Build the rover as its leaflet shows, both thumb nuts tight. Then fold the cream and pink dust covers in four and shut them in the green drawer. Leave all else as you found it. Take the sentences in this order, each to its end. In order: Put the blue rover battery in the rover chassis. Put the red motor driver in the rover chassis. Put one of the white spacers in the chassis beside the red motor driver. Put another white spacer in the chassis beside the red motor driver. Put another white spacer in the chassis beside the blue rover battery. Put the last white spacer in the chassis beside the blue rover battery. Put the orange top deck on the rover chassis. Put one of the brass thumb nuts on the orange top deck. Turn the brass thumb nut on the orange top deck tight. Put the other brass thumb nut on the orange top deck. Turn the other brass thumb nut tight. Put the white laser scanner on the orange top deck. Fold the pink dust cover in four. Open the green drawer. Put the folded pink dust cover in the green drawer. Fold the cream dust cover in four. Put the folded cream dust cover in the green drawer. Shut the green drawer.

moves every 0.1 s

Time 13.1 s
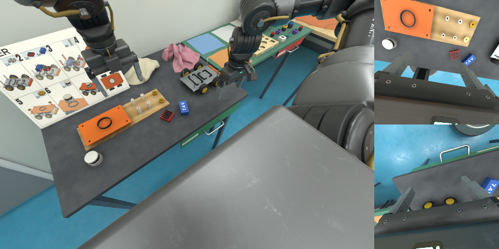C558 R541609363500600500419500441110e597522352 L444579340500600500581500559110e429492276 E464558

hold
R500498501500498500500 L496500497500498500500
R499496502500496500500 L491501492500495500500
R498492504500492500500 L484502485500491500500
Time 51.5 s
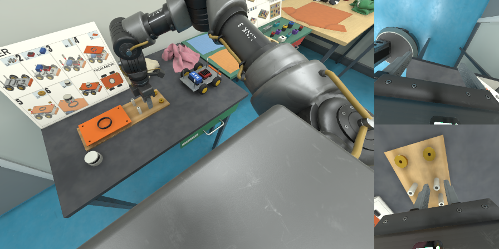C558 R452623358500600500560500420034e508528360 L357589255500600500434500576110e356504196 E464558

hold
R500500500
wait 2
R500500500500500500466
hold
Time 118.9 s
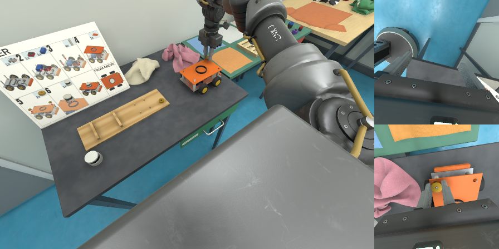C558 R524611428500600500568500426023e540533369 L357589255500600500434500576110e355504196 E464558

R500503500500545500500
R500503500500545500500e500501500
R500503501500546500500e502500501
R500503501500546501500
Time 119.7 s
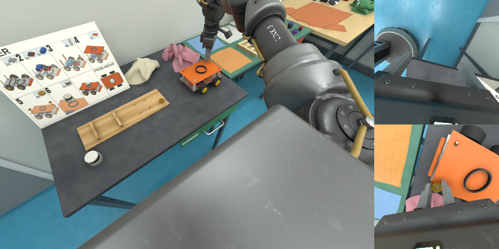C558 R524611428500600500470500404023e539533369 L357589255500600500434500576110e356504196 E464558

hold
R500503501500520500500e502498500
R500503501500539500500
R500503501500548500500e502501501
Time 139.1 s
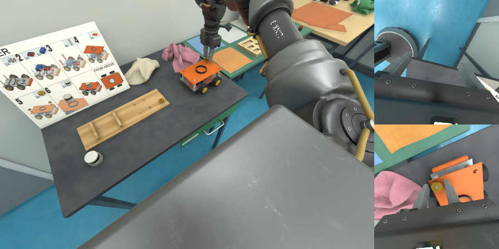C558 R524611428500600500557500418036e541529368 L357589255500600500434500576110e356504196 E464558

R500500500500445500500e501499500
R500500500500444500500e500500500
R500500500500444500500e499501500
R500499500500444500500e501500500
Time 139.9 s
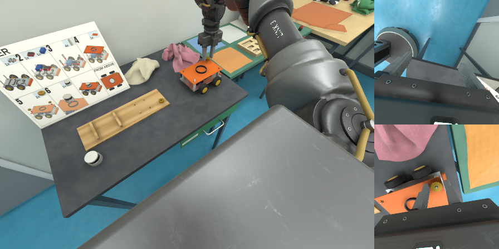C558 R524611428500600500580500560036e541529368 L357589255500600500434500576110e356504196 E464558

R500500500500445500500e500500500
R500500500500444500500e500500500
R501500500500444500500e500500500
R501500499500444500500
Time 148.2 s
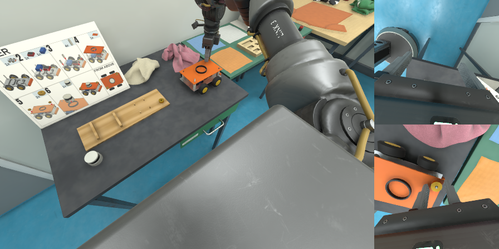C558 R524611428500600500523500597036e542529368 L357589255500600500434500576110e356504196 E464558

R501500500500445500500
R500500500500445500500
R500499499500455500500
R500500499500477500500e499500500
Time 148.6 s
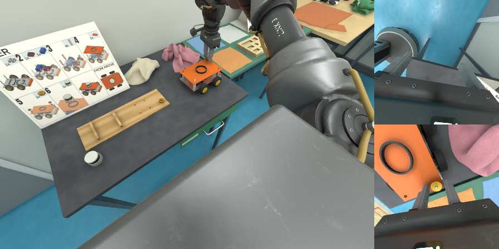C558 R524611428500600500451500587036e542526368 L357589255500600500434500576110e356504196 E464558

hold
hold
R500500500500501500464
hold
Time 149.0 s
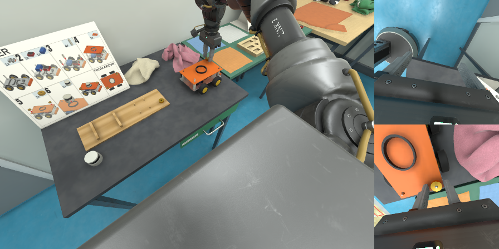C558 R524611428500600500446500584036e542527368 L357589255500600500434500576110e356504196 E464558

hold
hold
hold
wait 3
R500500500500507500500
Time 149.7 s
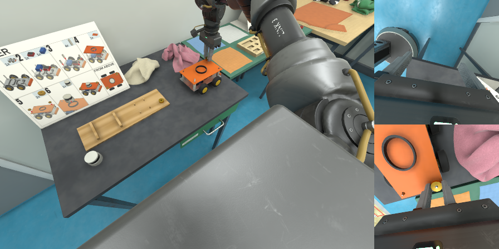C558 R524611428500600500446500584025e542527368 L357589255500600500434500576110e356504196 E464558

R500501500500518500500
R500501500500534500500
R500501500500547500500
R500501500500554500500
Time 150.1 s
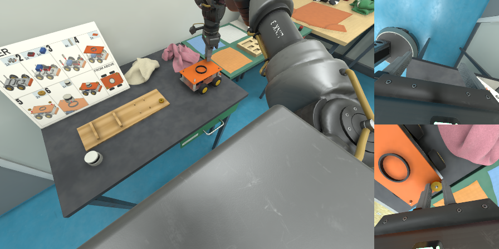C558 R524611428500600500487500599025e541529368 L357589255500600500434500576110e356504196 E464558

R500501500500556500500
R500501500500557500500
R500501500500556500500e499504501
R500501500500556500500
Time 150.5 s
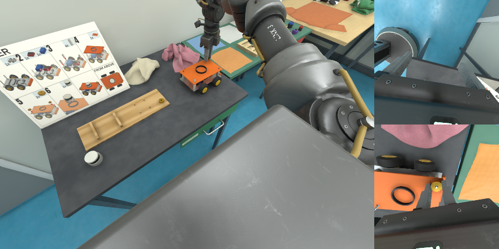C558 R524611428500600500562500578025e540533369 L357589255500600500434500576110e356504196 E464558

R500501501500556500500e501500501
R500501501501556500500
R500501501501556500500e504499500
R500501501500556500500e501498500
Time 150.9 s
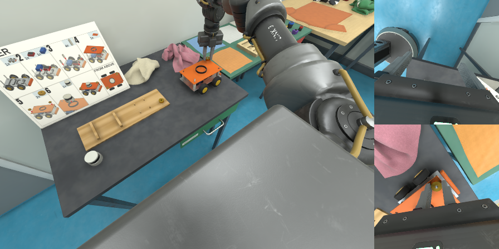C558 R524611428500600500600500510025e540533369 L357589255500600500434500576110e356504196 E464558

R500501501500556500500
R500501501500556500500e500502501
R500501500500557500500e502501501
R500501500500556500500e503499501
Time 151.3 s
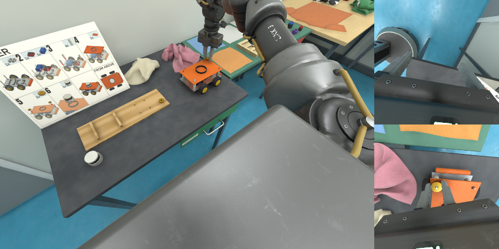C558 R524611428500600500576500435023e540533369 L357589255500600500434500576110e356504196 E464558

R500501500500556500500e501499500
R500500500500557500500e499501500
R500500500500557500500e499501500
R500500500500559500500e499501500
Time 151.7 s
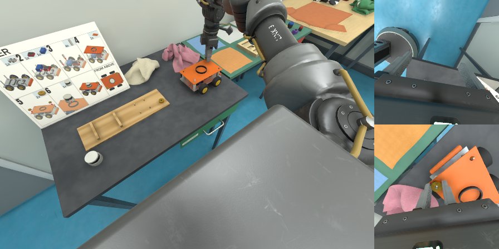C558 R524612428500600500517500402026e540533369 L357589255500600500434500576110e356504196 E464558

R500500500500558500500e499500500
R500500500500558500500e500499500
R500500500500557500500e501498500
R501500500500558500500
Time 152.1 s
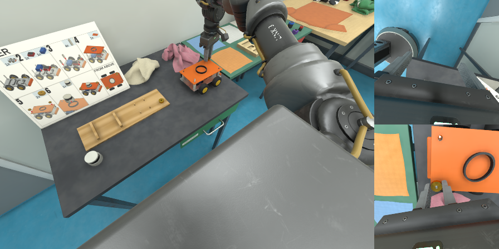C558 R524611428500600500433500426026e540533369 L357589255500600500434500576110e356504196 E464558

R501500500500557500500e500502501
R500500500500557500500e501498500
R500500500500557500500
R500500500500558500500e498504501
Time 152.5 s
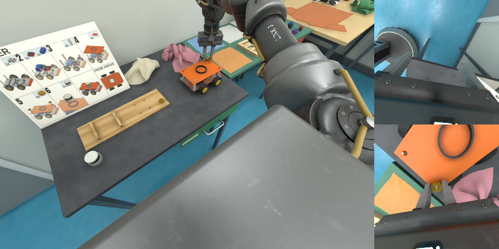C558 R524611428500600500400500496026e539533369 L357589255500600500434500576110e356504196 E464558

R500500500500554500500
R500500500500535500500
hold
hold
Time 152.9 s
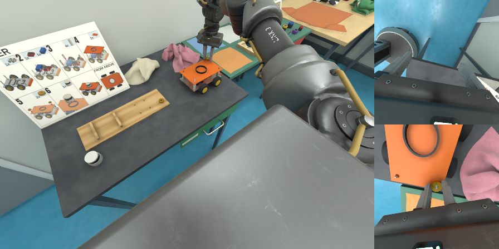C558 R524612428500600500410500545024e538535369 L357589255500600500434500576110e356504196 E464558

hold
R500500500500508500500
R500500500500514500500
R500500500500512500500
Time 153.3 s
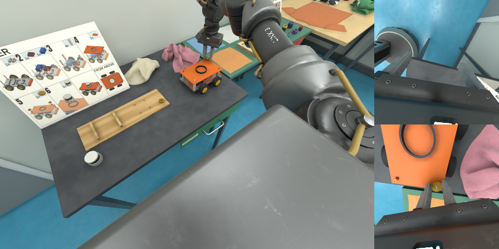C558 R524612428500600500415500553025e537536369 L357589255500600500434500576110e356504196 E464558

hold
hold
R500500500500508500500
R500500500500513500500
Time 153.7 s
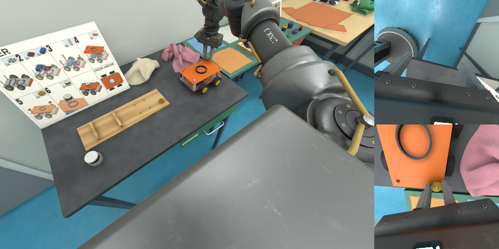C558 R524612428500600500419500559025e537536369 L357589255500600500434500576110e355504196 E464558

R500500500501511500500
hold
hold
hold
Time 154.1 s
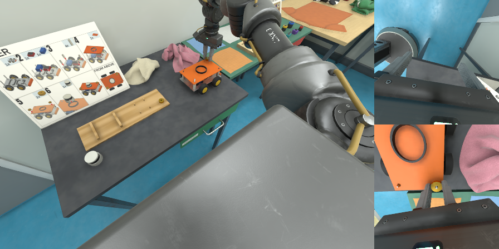C558 R524612428500600500425500566025e538536369 L357589255500600500434500576110e355504196 E464558

hold
R500500500500500500517
hold
hold
hold
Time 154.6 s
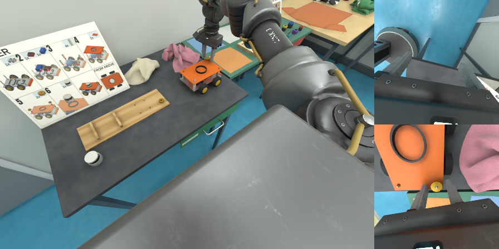C558 R524612428500600500425500566042e538536369 L357589255500600500434500576110e356504196 E464558

hold
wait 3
R500496500500492500500
R500491500500482500503e504489499
R500484500500469500500e505481498
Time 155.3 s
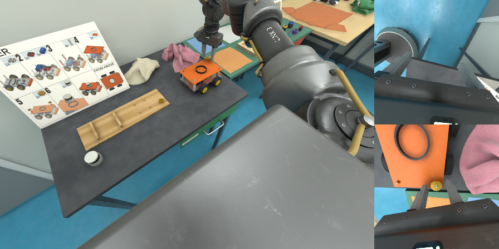C558 R524610428500600500418500557042e538534369 L357589255500600500434500576110e356504196 E464558

R500481499500458500500e504477497
R497480497500452500500
R494484493499451500500
R489490488499450500500
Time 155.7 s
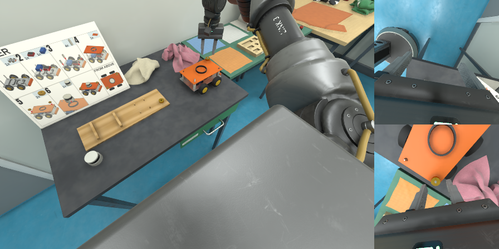C558 R523602427500600500400500496045e541525368 L357589255500600500434500576110e356504196 E464558

R485495483500450500500
R483497480500451500500
R481498480500451500500e508482495
R481499480500451500500e504487497
